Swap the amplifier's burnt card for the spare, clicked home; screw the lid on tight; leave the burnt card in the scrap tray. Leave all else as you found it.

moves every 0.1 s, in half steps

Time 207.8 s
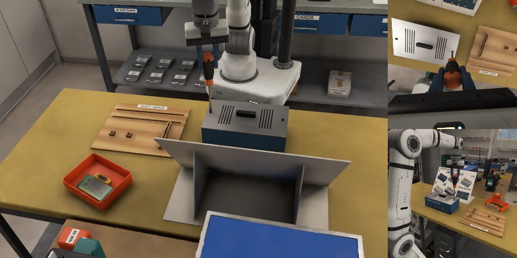C542 R501638476500600499400500493031e526582566

R501506502502624499500
R501506502502624499500
R501506502502626499500
R500506500502626499500
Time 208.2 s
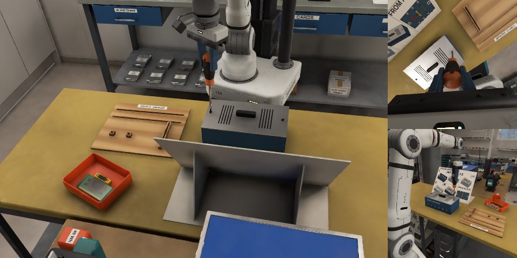C542 R501638476499600499441500581031e526582567

R500506500502624499500
R498506501501624497500
R500506500501624497500
R500506500502626499500
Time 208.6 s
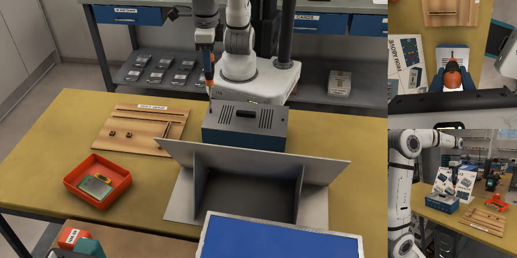C542 R501638476499600499525501597031e526582567

R500506500502626499500
R500506500502624499500
R500504500502616499500
R500496500502576499500
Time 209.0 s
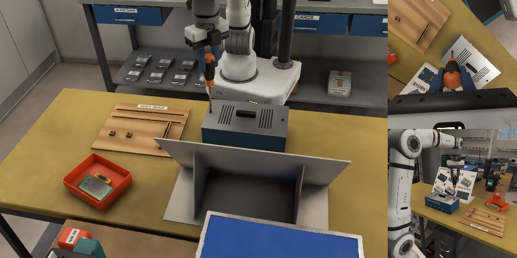C542 R501638476499600499585501552031e526583566

R500490500502522499500
R501488502502456499500
R501492502500406500500
R500496500500382500500
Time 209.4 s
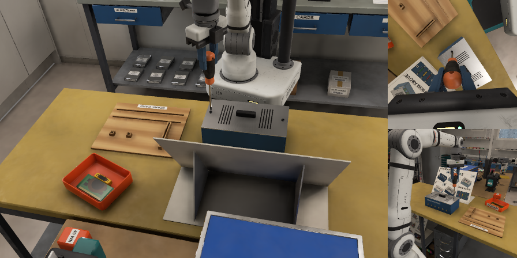C542 R501637476500600500564500577031e526583566

R498498501500378500500
R500500500500378500500
R501500502500378500500
R501500502501376502500
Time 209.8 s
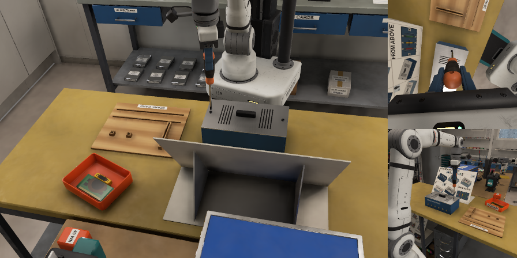C542 R501637476500600500481500598031e526583566

R498500501501376502500
R500500500500376500500
R500498500500378500500
R500498500501378502500
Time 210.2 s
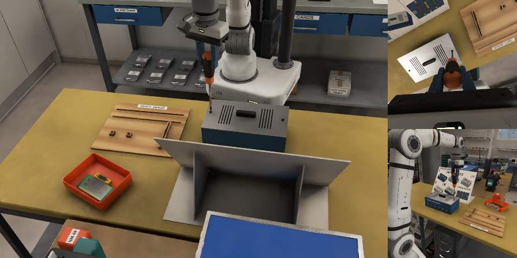C542 R501637476500600500417500556031e526583566

R498500501501376502500
R498500501500376500500
R500500500500376500500
R500500500501378502500
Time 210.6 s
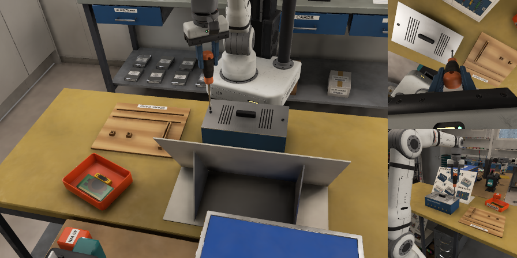C542 R501637476500600500405500470031e526583566

R500500500501378502500
R500500500501376502500
R500498500500376500500
R502498499500376500500
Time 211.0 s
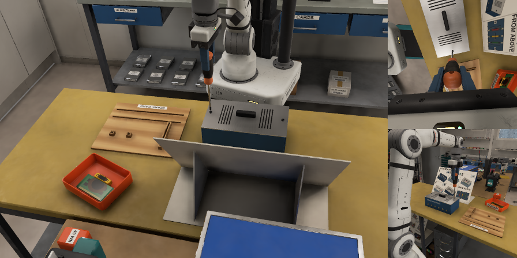C542 R501637476500600500474500403031e526583566

R499500498500378500500
R500500500501378502500
R500500500501384502500
R500506500500426500500
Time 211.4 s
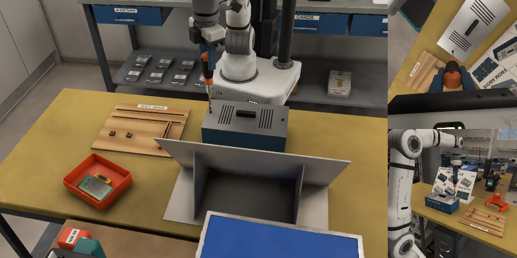C542 R501637476499600500554501416031e526583566

R500514500500472500500
R500512500
hold
hold
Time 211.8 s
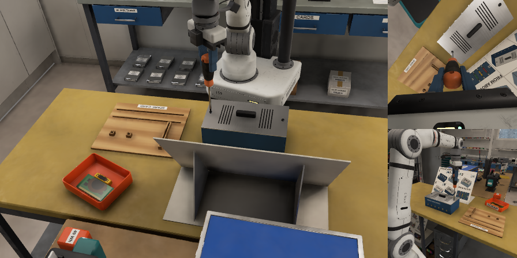C542 R501638476499600500558500419031e526583566

R498506501502550499500
R498506501500600500500
R500506500500622500500
R500506500502624499500
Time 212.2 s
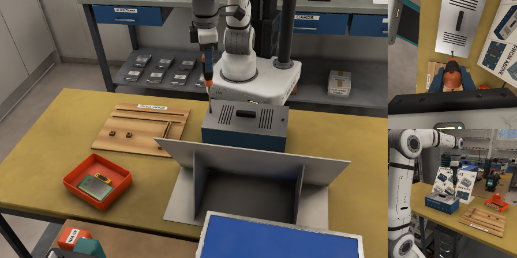C542 R501639476499600499496499400031e526583566

R498506501502626499500
R498506501502626499500
R499506503500626500500
R501506502502626499500
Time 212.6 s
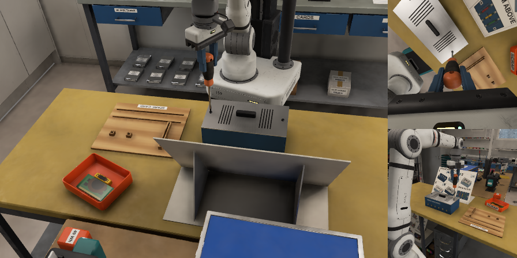C542 R501639476500600499419499441031e526582566

R500506500502626499500
R500506500502624499500
R500506500502624499500
R499506503502626499500
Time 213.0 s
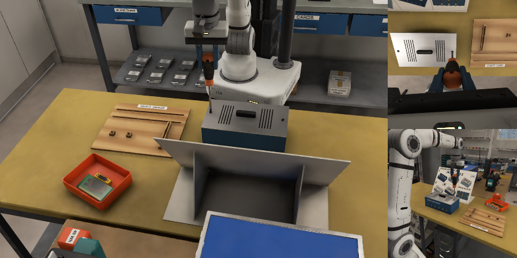C542 R501639476499600499403500526031e526582566

R500506500502626499500
R501506502502626499500
R500506500502626499500
R500506500501626497500
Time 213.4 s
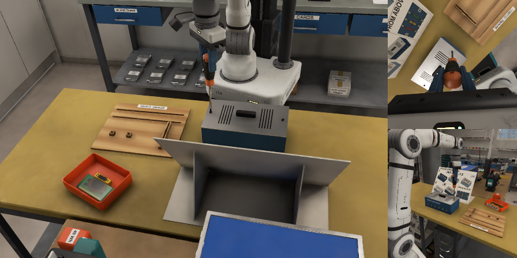C542 R501639476499600499450500587031e526582566

R500506500501626497500
R500506500502626499500
R500506500502624499500
R500506500501624497500
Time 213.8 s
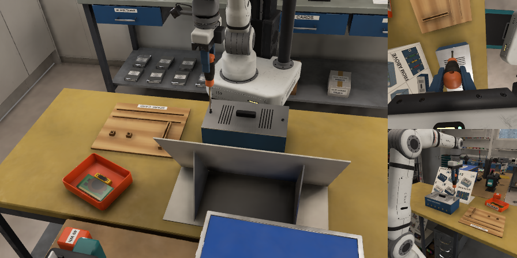C542 R501639476499600500546501589031e526583566

R501506502501626497500
R501506502502618499500
R500500500502576499500
R500494500502522499500
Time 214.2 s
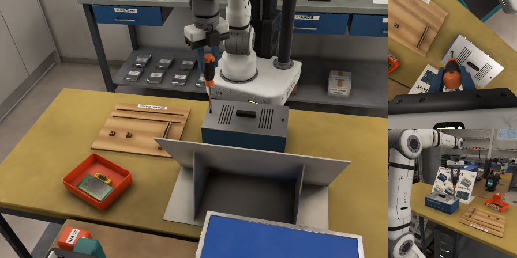C542 R501639476500600500591500542031e526583566

R500492500502458499500
R501494502501406502500
R501496502501382502500
R501498502500378500500
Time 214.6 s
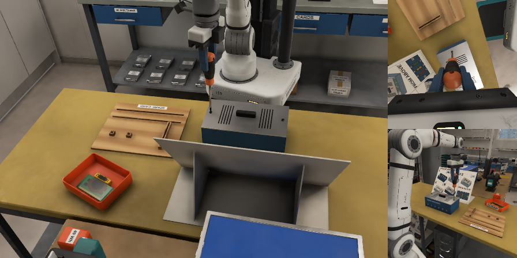C542 R501638476499600500546500589031e526583566

R500500500500378500500
R498500501500378500500
R500500500503376501500
R501500502503376501500
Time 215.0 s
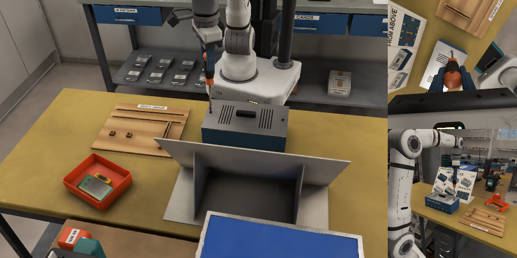C542 R501638476499600501459499591031e526583566

R500500500500376500500
R498498501500378500500
R498498501500378500500
R500500500500376500500
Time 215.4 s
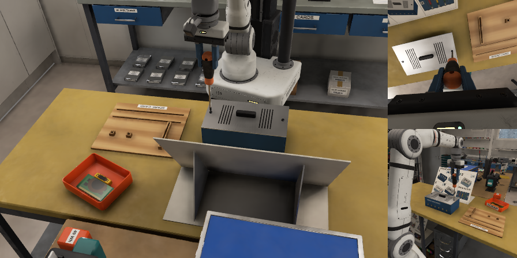C542 R501638476500600500403500526031e526583566

R500500500500376500500
R500500500501376502500
R500500500501378502500
R500500500501378502500
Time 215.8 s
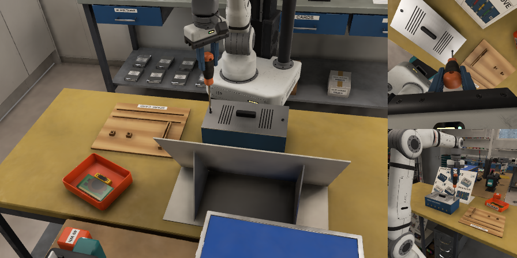C542 R501638476499600500419500441031e526583566

R500498500500376500500
R500498500500376500500
R500500500500376500500
R500500500500378500500
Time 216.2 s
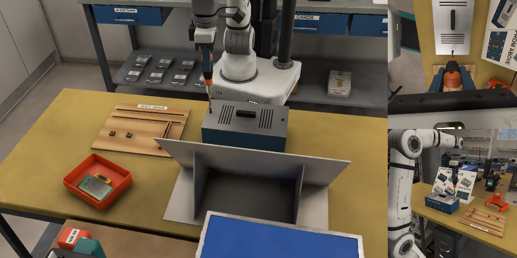C542 R501638476500600500496500400031e526583566

R500500500500378500500
R500500500500384500500
R500506500500426500500
R500510500500480500500
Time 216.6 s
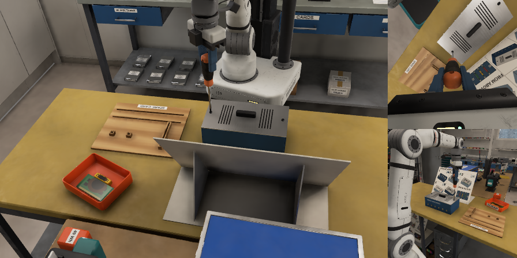C542 R501638476500600500558500418031e526583566

R501508502500544500500
R500508500500594500500
R500506500502620499500
R500506500502626499500
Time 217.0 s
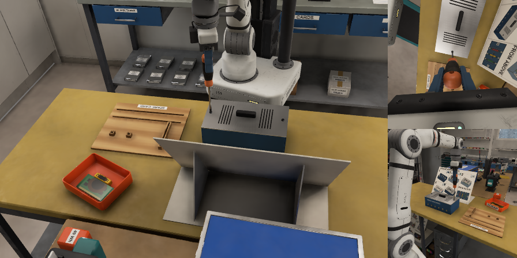C542 R501639476500600499495499400031e526582566

R500506500502626499500
R498506501502624499500
R498506501502624499500
R498506501502626499500
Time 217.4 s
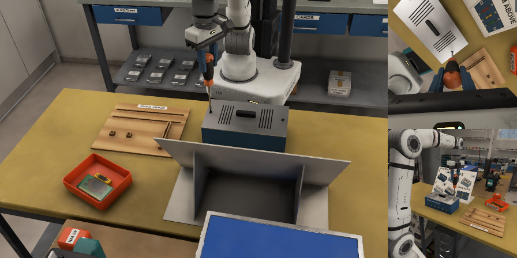C542 R501639476500600499419499441031e526583566

R501506502502626499500
R501506502502626499500
R501506502502624499500
R500506500502624499500
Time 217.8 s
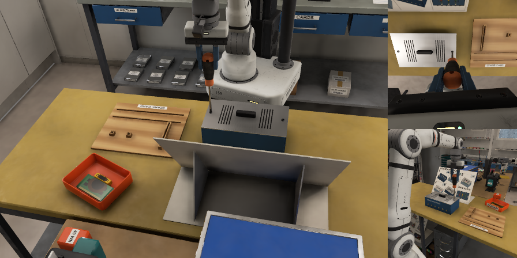C542 R501639476499600499401500515031e526582567

R500506500502626499500
R500506500502626499500
R500506500501626497500
R500506500501624497500
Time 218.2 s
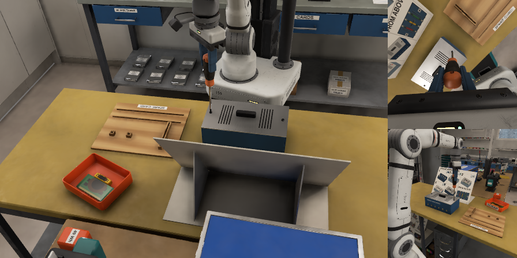C542 R501639476499600499460501592031e526582566

R500506500502624499500
R500506500502626499500
R500506500501626497500
R500506500501626497500
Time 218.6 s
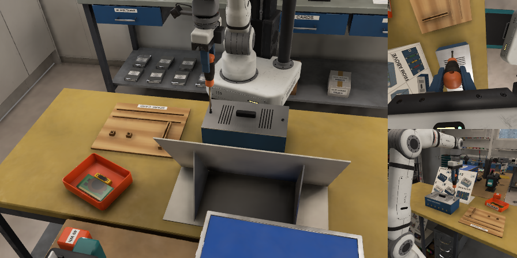C542 R501639476499600499546501589031e526582566

R500506500502624499500
R500506500502616499500
R500500500502576499500
R500494500502532499500
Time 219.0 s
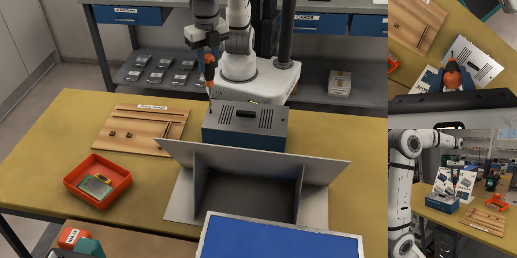C542 R501639476500600500591500541031e526583566

R501492502
hold
hold
hold
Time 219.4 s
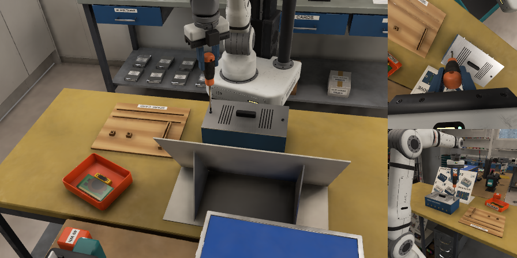C542 R501638476500600500592500540031e526583566

R500498500500450500500
R500498500500400500500
R500498500500378500500
R500500500500378500500
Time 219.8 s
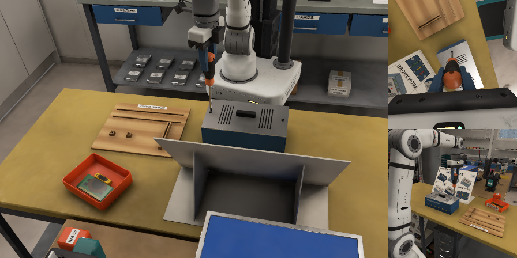C542 R501638476500600500546500589031e526583566

R500500500500378500500
R499500503500376500500
R499498503500376500500
R500498500501376502500
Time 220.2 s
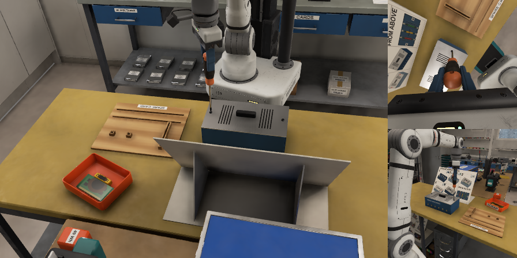C542 R501638476500600500459500591031e526583566

R500500500501378502500
R500500500501378502500
R498500501500376500500
R500500500500376500500
